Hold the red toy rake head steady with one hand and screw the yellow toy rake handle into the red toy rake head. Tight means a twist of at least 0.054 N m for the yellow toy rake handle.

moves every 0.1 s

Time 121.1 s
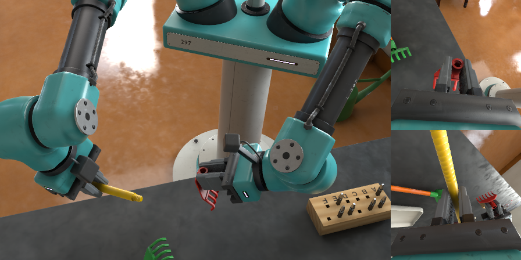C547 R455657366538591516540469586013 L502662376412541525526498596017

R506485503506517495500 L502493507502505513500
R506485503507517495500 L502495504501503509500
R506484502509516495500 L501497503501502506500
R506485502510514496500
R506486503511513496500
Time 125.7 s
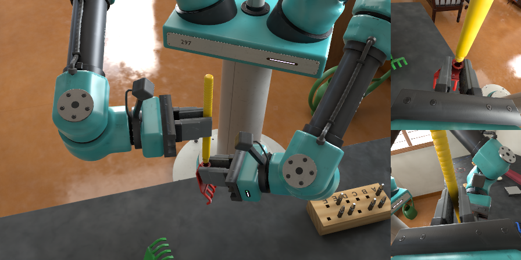C547 R504629379599500512512500401013 L502661378409530529531499595017

R500504500
R500504500
R500503500
R500503500
R500503500
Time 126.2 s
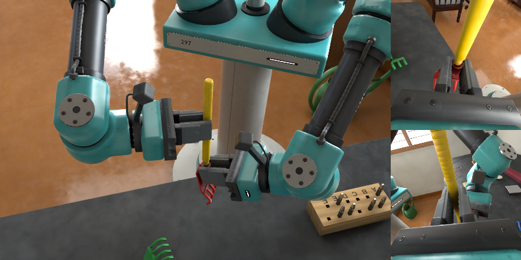C547 R504631379599500512512500401013 L502661378409530529531499595017

R500503500
R500503500
R500502500
R500502500
L500499500
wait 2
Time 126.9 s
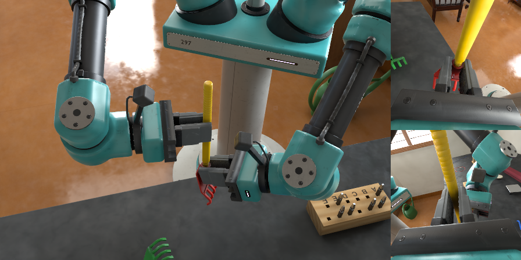C547 R504632379599500512512500401013 L502661378409530529531500595017

R500501500500502500500
R500501500500504500500
R500501500500507500500
R500502500500511500500
R500502499500514500500
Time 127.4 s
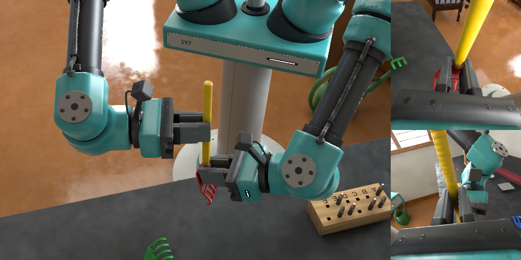C547 R504632378600500499499500400013 L502661378409531529531500595017

R500501499500516500500
R500501499500517500500
R500501499500517500500
R500502499500517500500
R499501499500517500500
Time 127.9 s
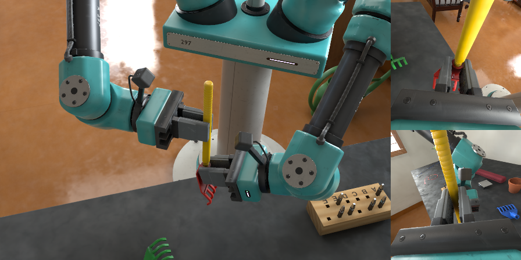C547 R504632378595499468468500405013 L502661378409530529531500595017

R499501499500516501500
R500501499500516501500
R500502499500517500500
R499502499500517500500
R499502500501515501500
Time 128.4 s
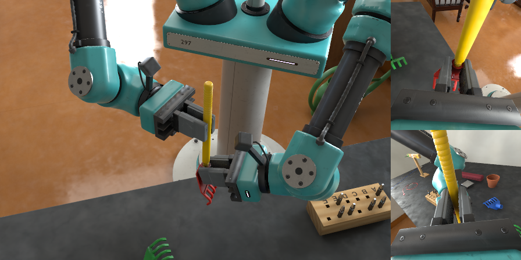C547 R504632378581499441441500419013 L502661378409530529531500595017

R499501500501513501500
R499502500500509501500
R499501500500505501500
R499499500500503501500
R500497500 L501499500500500500500
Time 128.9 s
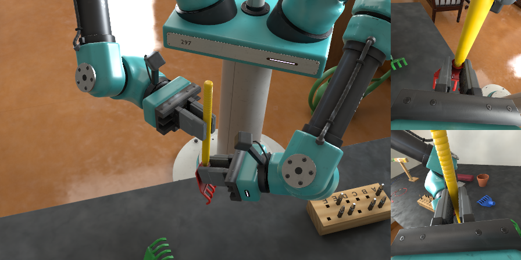C547 R504632377573500432432500427013 L502661378409530529531500595017

R500497500
hold
hold
R500500500500500500500
hold
hold
hold
R500500500
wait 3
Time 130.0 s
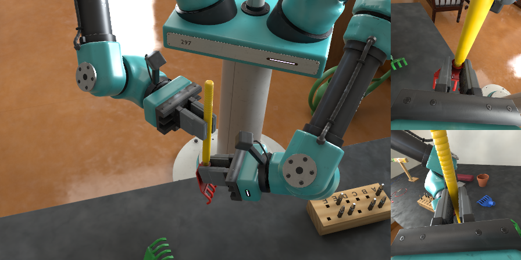C547 R504632377573500432432500427013 L502660378409530529531500595017

R500500500500500500532
hold
hold
hold
R500500500
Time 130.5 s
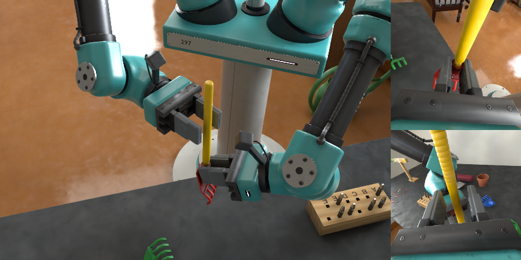C547 R504632377573500432432500427044 L502661378409530529531500595017

hold
hold
R500498500501499501500
R499494500502499502500
R499488500503497505500
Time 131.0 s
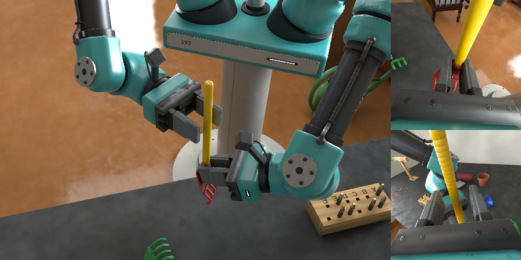C547 R504630378574503433433500426045 L502661378409530529531500595017

R500484501505494508500
R500478501507492510500
R499475501509492511500
R499473501509492512500
R499474501509491513500
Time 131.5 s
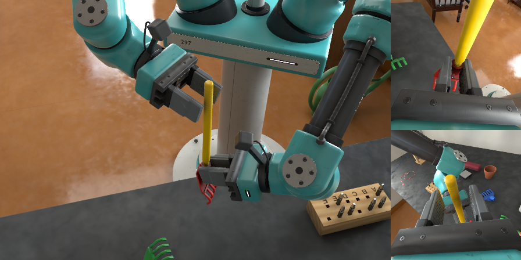C547 R504617378580526447445499417045 L502661378409530529531500595017

R500478500509491514500
R501484500509492514500
R502490500508492514500
R502495500507491514500
R501499500506491514500
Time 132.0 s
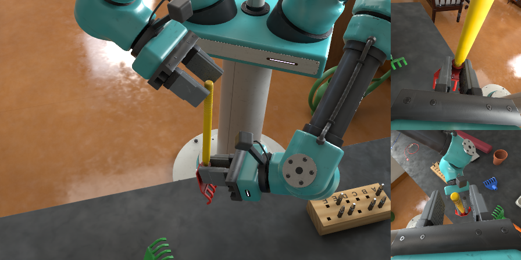C547 R504611378577554466460499408045 L502661378409530529531500595017

R502500500506491514500
R501500500506491515500
R501499500505491515500
R501500500505492515500
R502501500504492515500
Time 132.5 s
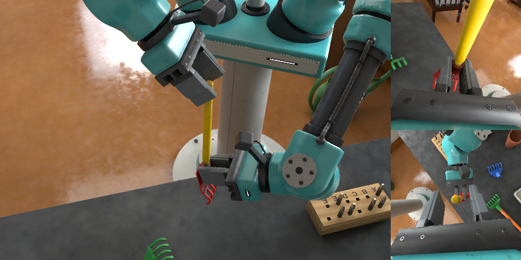C547 R504611378565574482474499403045 L502661378409530529531500595017

R501501500503491515500
R500501500503491515500
R500502500503491515500
R500501501503492516500
R500502500502494516500
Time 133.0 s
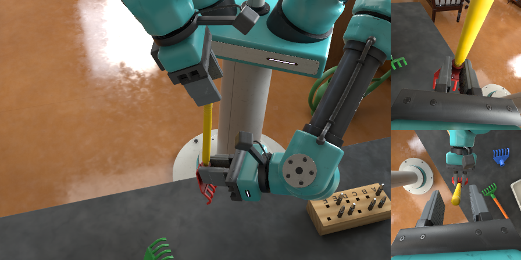C547 R504611378540591496492500400045 L502661378409530529531500595017

R500502500502496517500
R498503500502498518500
R499503500501499518500
R499504500501500516500
R499503501501500515487
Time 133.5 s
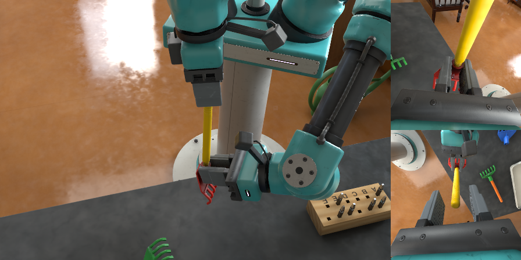C547 R503613378510599500495500400045 L502661378409530529531500595017

R499503501501500512500
R500501500500500508500
R499501500500500504500
hold
R500500500
hold
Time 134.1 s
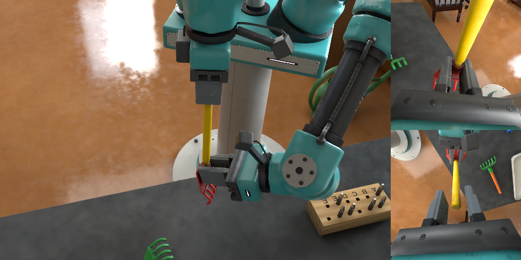C547 R503613379500600500495500400032 L502661378409530529531500595017

R500500500500500500493
R500501500
R500502499500500499494
R500502499
R500502499
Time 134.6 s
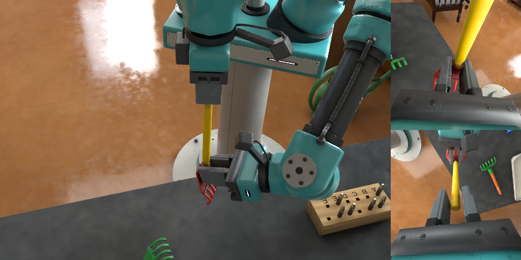C547 R503614378501600500495500400023 L502661378409530529531500595017

R500502500500492500500
R500501500500480500500
R500500500500467500500
R500500500500455500500
R500500500499450500500
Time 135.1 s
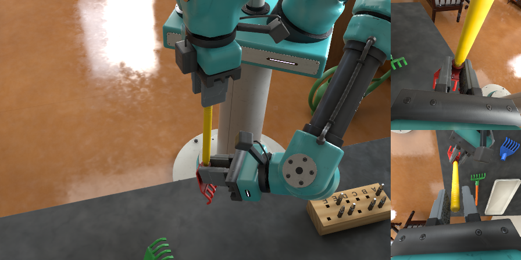C547 R503614378501600500549500413023 L502661378409530529531500595017

R500500500499447500500
R500500500500447500500
R500500500500447500500
R500500500500448500500
R500500500500448500500
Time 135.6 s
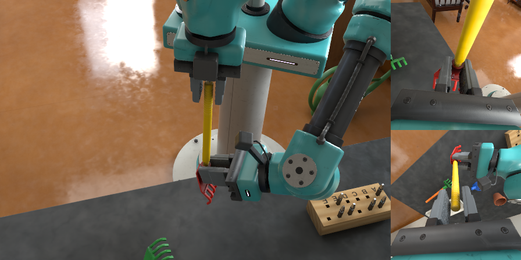C547 R503614378501600500600499493023 L502661378409530529531500595017

R500500500499447500500
R500500500499448500500
R500500500500447500500
R500500500500447500500
R500500500499447500500
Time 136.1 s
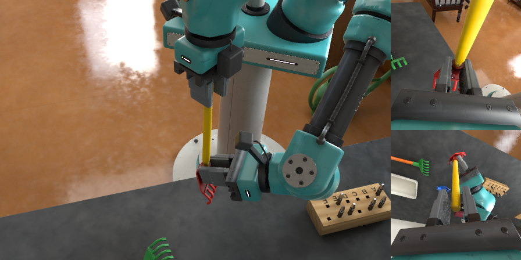C547 R503614378501600500560499580023 L502661378409530529531500595017

R500500500499447500500
R500500500500448500500
R500500500500448500500
R500500500499447500500
R500500500499448500500
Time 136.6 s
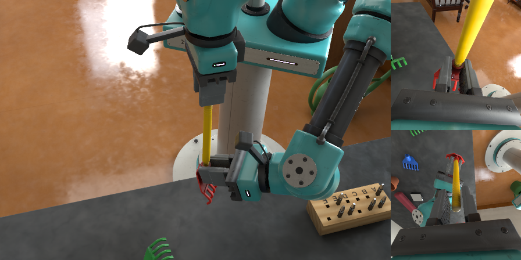C547 R503614378501600500477500597023 L502661378409530529531500595017

R500500500499447500500
R500500500500454500500
R500500500500464500493
R500500500500478500500
R500500500
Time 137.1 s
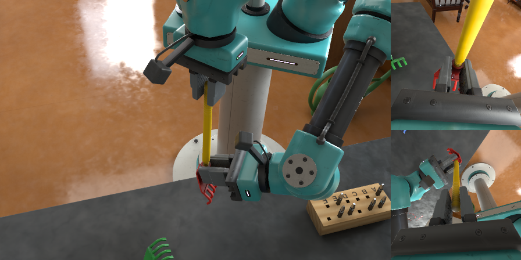C547 R503614378501600501416500555016 L502661378409530529531500595017

R500500500500499500493
R500500500500501500500
R500500500500509500500
R500500500500520500500
R500500500500533500495
